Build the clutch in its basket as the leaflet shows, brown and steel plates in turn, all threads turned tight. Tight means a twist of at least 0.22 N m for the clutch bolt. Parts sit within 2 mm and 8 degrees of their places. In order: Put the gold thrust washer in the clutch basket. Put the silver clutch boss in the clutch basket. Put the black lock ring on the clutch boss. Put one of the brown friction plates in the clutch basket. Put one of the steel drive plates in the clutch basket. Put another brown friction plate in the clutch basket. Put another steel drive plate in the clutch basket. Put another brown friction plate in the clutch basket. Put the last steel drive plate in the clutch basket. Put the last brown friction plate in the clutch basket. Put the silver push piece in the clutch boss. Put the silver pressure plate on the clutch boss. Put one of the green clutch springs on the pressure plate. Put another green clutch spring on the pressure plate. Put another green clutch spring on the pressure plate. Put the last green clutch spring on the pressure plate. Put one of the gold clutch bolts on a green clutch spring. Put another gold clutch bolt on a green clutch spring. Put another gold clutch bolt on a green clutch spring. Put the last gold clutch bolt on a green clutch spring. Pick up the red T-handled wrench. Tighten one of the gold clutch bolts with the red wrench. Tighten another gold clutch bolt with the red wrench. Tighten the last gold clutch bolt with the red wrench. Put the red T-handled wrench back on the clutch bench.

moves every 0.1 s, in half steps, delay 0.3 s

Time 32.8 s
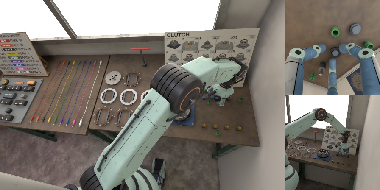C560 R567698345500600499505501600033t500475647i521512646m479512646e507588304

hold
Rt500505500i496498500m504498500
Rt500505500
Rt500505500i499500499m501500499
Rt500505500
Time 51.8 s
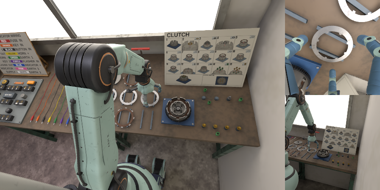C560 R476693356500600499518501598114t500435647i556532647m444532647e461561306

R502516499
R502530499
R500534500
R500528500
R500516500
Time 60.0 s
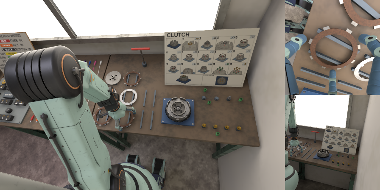C560 R438698327500600499515501599119t500432647i559534647m442534647e445554297

Rm499500500
Rt500508500i495497500m505497500
Rt500513500i489494500m510494500
Rm510494500
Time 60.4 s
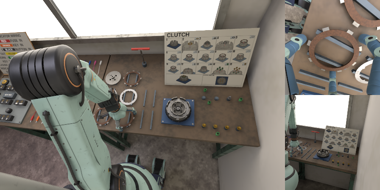C560 R438700327500600499515501599119t500432647i559534647m442534647e445555299

Rt500501500i499500500m501499500
Rt500499501i495497501m506496501
Rt500503501i490494501m511494501
Rt500505500i489493501m512493501
Rt500506500i490495501m511494501
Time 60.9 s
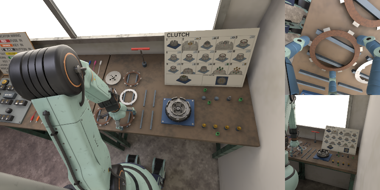C560 R439700327500600500515500599109t500440647i554531646m445532646e445555299

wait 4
R500498500
R502480499
R507458501
R535448501
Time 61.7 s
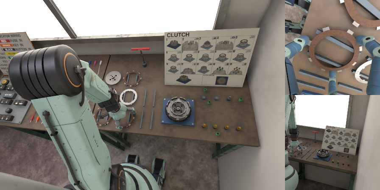C560 R439700327500600500515500599108t500438647i554530647m446531646e445555299

R568446504
R591448505
R599454505
R600460504
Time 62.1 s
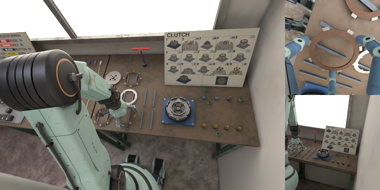C560 R444691328500600500515500599108t500438647i554530647m446531646e447550292

R603462505
R606466506
R606472506i491494501m510495501
R609476507
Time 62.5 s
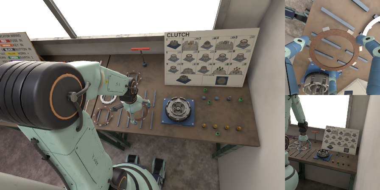C560 R462682329499600500515500599108t500438647i554530647m446531646e453546282

R610480506
R610490506
R609502507
R597522506500500496500
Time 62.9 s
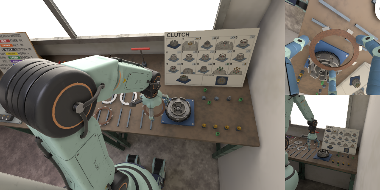C560 R484675330498600500515500599108t500438647i554530647m446531647e458546281

R580540504
R549544503m509494501
R523538501
R505522502
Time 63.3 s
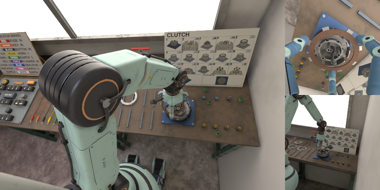C560 R509677331499600500515500599108t500438647i554529647m446531647e467550286

R501508502
hold
hold
R500502500
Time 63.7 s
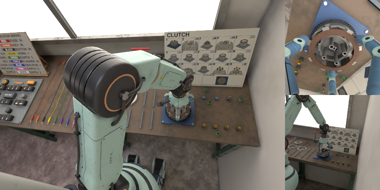C560 R514683331500600500515500599108t500437647i554529647m446530647e473554291

R500504500
R501504502499502503500
hold
R502500499500500500500
hold
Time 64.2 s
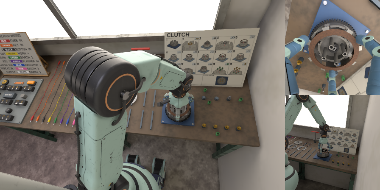C560 R514684331500600500515500599108t500437647i554529647m446530647e474555291

R500500500
hold
Rt500505500i493497500m507496500
Rt500502500i498499500m502499500
Rt500499500i501501500m499501500
Rt500497500i503502500m497502500
